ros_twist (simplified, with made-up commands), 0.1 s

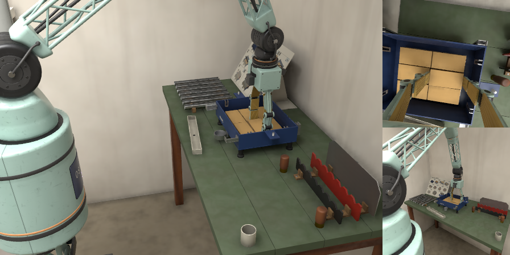R 794 238 89, 0 4 -100, 6 -100 -4, 109. Base. Camera 337 -987 795, 13 86 -49, 99 -17 -3

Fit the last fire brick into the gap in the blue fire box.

twist: {linear: {x: 0.001, y: 0.000, z: -0.008}, angular: {x: 0.00, y: 0.00, z: 0.00}}
gripper: {position: 0.100}
cmd_vel: {linear: {x: 0.000, y: 0.000}, angular: {z: 0.00}}
